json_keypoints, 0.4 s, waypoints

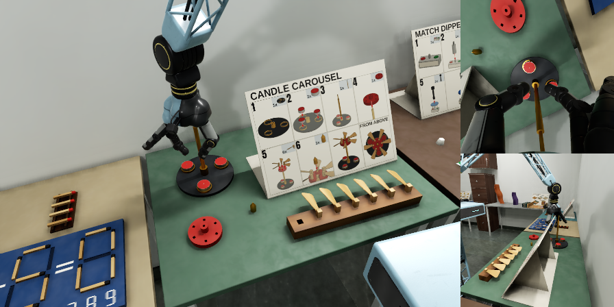R 643 439 144, 3 6 -100, 49 87 7, 28, tips 0 -27 175, 30 123 158, 0 25 178, -30 120 161. Camera -7 419 653, 76 -9 -64, -20 -97 -10
{"arm": {"points": [638.8, 431.6, 263.5, 631.0, 418.4, 142.1, 654.6, 460.3, 145.6], "thumb": [0.0, -26.9, 175.4], "index": [30.3, 123.2, 158.4], "middle": [0.0, 24.7, 177.8], "ring": [-30.3, 119.6, 161.4]}}

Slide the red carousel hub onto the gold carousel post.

{"arm": {"points": [490.0, 442.5, 204.7, 480.7, 425.7, 83.7, 505.0, 468.5, 86.0], "thumb": [0.0, -27.8, 175.2], "index": [30.3, 126.0, 155.5], "middle": [0.0, 24.5, 178.0], "ring": [-30.3, 125.1, 156.4]}}
